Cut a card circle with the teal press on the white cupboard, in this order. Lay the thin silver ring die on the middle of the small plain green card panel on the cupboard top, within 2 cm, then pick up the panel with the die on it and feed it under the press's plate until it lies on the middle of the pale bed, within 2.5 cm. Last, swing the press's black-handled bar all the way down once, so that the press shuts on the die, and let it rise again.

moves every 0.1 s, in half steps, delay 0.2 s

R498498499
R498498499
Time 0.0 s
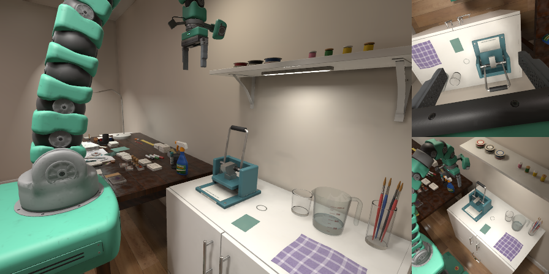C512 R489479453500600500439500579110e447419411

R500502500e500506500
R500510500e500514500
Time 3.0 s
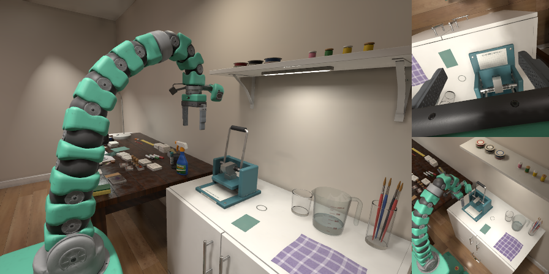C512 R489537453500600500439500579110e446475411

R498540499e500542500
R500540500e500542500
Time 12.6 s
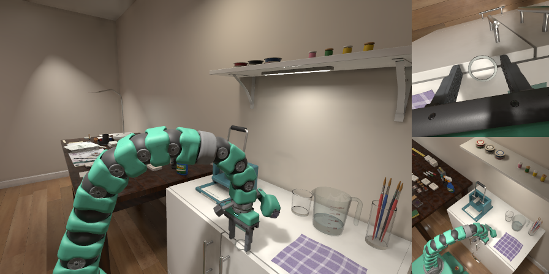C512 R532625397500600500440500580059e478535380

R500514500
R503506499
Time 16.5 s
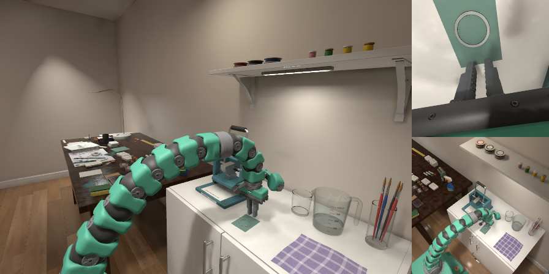C512 R553624439508599507433500574014e494546407

R488506489501502498500
R481502482
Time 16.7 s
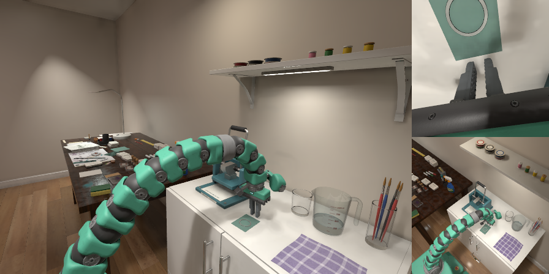C512 R555626441509599509433500574014e496548408

R474502475501504498500
R467502470501504498500
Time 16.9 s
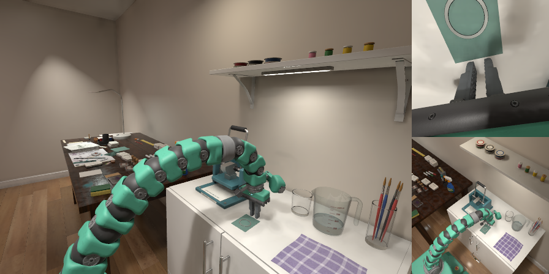C512 R555627440510599509433500574014e495547408

R460502463501506498500
R457502461501506498500
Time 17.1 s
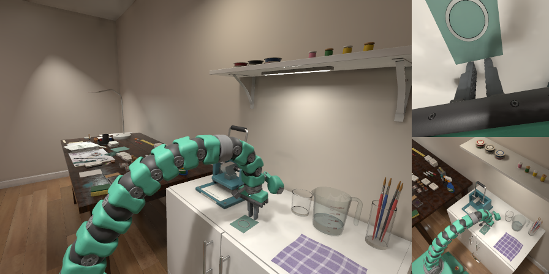C512 R552627438511599509434500575014e493545405

R458502462501506498500
R463502465502506501500
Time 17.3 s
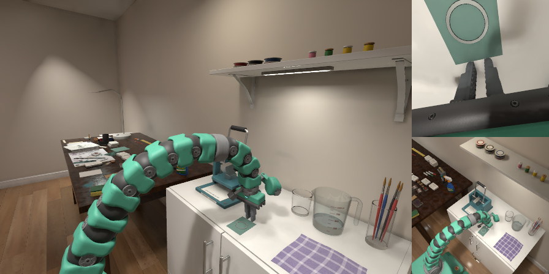C512 R548627434512599510435500576014e489543402

R467502467500506500500
R473502476
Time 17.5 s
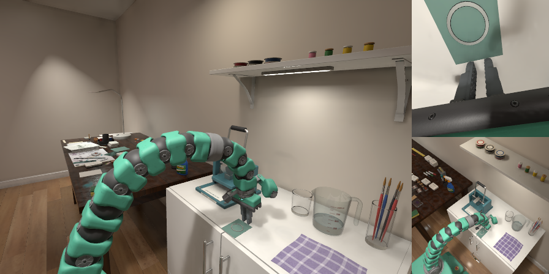C512 R544627430513599510437500578014e484540398

R481500485501502498512
R491486492505500496500
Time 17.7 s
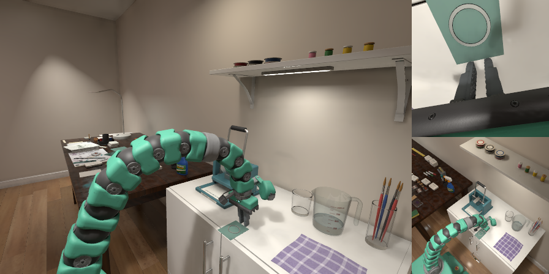C512 R541627427514598510439500579014e481538395

R495472494508500491527
R486470488512500482500
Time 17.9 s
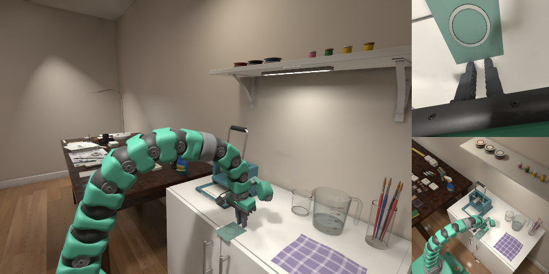C512 R539627425514598511439500580014e479537394

R473478479516500477515
R462488471520500475500
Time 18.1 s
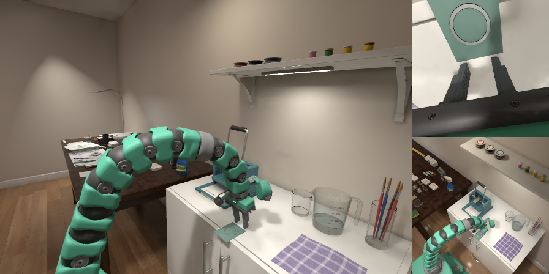C512 R538624425517598514439500580041e476536391

R455494467521500473515
R450498463522500471500
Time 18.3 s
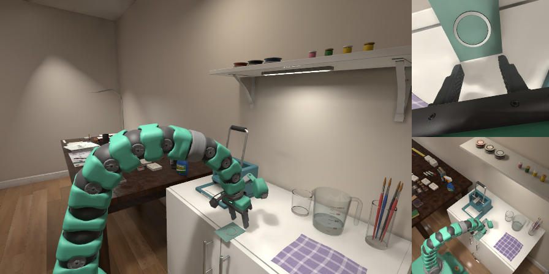C512 R535622422525595519439500580056e470534386

R450498463522500471512
R453498466520500475500
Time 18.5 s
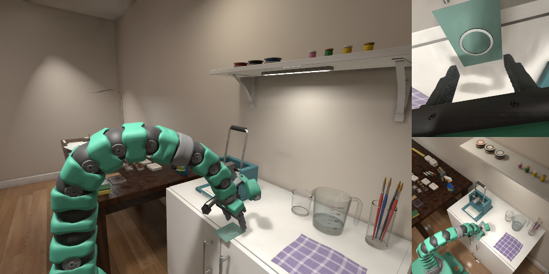C512 R531622419535590526440500580071e461533377

R460496470517500478505
R471498478514500483500
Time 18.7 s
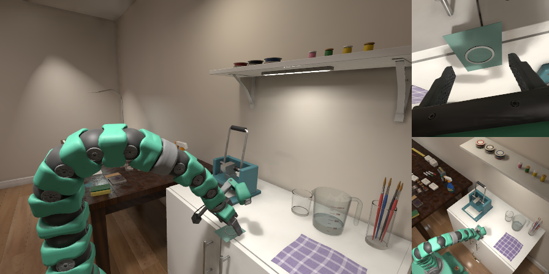C512 R526622415544583533440500580083e452533368

R479496485510500490500
R489500495505500496500
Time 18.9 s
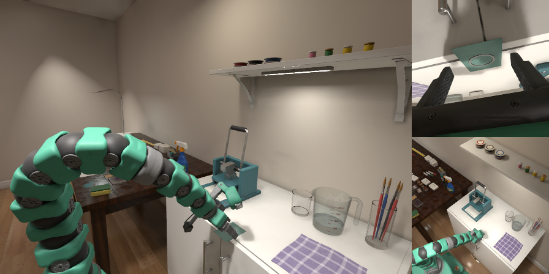C512 R521622411551577539440500580088e445535361

R497496498
hold
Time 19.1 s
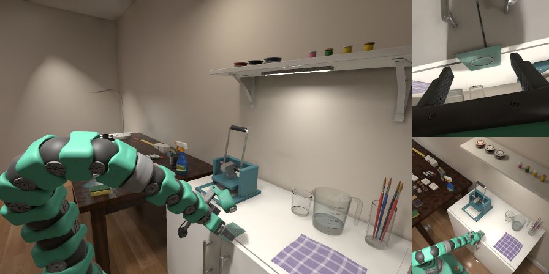C512 R519622410555573541440500580088e442537357

hold
R503508499500500500497
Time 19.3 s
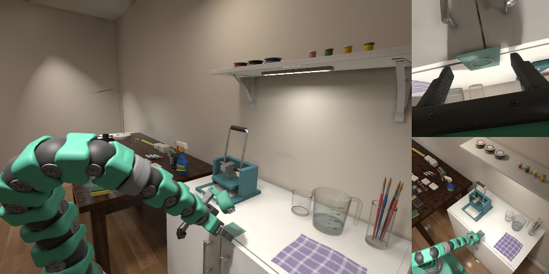C512 R518622410556572542440500580088e441538356

R504518501
R503522502
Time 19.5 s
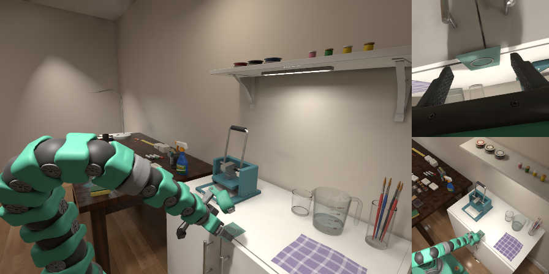C512 R518622410555572542440500580088e441537356

R502518501498500499497
R502510501
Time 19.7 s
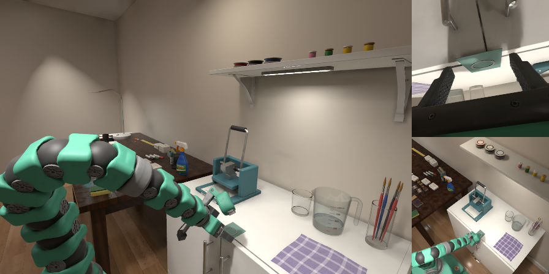C512 R519624410555572542440500580085e443538356

R500502500500500500497
hold
